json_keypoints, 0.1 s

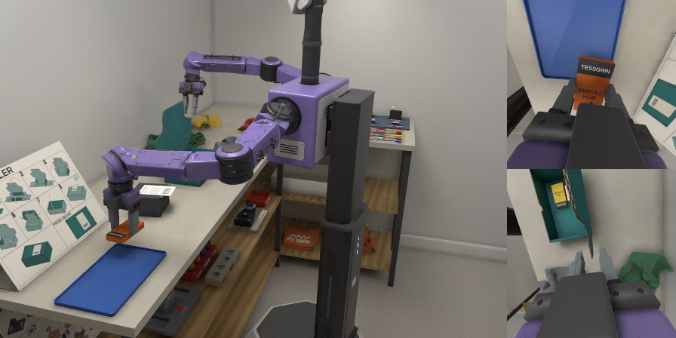R 647 -137 223, -8 33 -94, 98 20 -2, 30. L 367 606 81, 0 0 -100, 100 10 1, 55. Base. Camera -544 1547 768, 43 -82 -37, -88 -47 1
{"right": {"points": [657.3, -176.3, 336.0, 623.0, -141.7, 223.5, 672.0, -131.8, 222.7]}, "left": {"points": [366.0, 605.5, 200.7, 404.0, 609.7, 80.9, 329.1, 602.5, 80.5]}, "base": [0.0, 0.0, 0.000]}

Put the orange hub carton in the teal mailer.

{"right": {"points": [657.5, -176.3, 335.8, 623.2, -141.8, 223.3, 672.2, -131.9, 222.6]}, "left": {"points": [387.7, 534.7, 223.5, 423.8, 532.2, 103.5, 351.3, 536.7, 103.5]}}
